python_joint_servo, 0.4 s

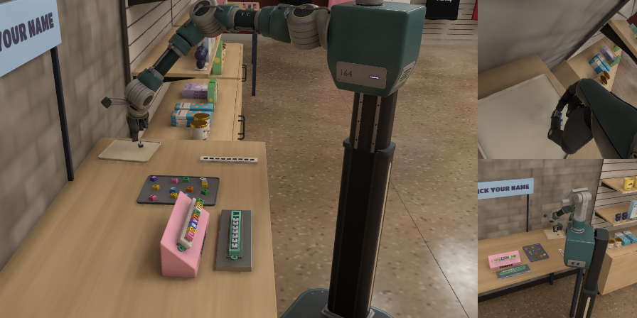R joints 61 93 -108 75 66 -62 127, 208 -723 33, 0 0 -100, -61 -79 0, 3, tips 18 33 107, 18 58 108, 6 44 66, -10 41 59, -21 40 54. Torso joints 775. Base. Camera 1329 456 678, -76 -51 -41, -56 83 2
arm.servo_j([1.070, 1.626, -1.889, 1.301, 1.146, -1.081, 2.225])
arm.gripper.move(0.003)
arm.move_thumb(0.018, 0.033, 0.107)
arm.move_index(0.018, 0.058, 0.108)
arm.move_middle(0.006, 0.044, 0.066)
arm.move_ring(-0.010, 0.041, 0.059)
arm.move_little(-0.021, 0.040, 0.054)
torso.move(0.775)
base.move(0.000, 0.000, 0.000)

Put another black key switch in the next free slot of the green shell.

arm.servo_j([1.132, 1.745, -1.887, 1.807, 0.855, -1.239, 2.397])
arm.gripper.move(0.000)
arm.move_thumb(0.018, 0.040, 0.104)
arm.move_index(0.020, 0.051, 0.105)
arm.move_middle(0.006, 0.045, 0.063)
arm.move_ring(-0.010, 0.041, 0.058)
arm.move_little(-0.021, 0.041, 0.052)
torso.move(0.773)
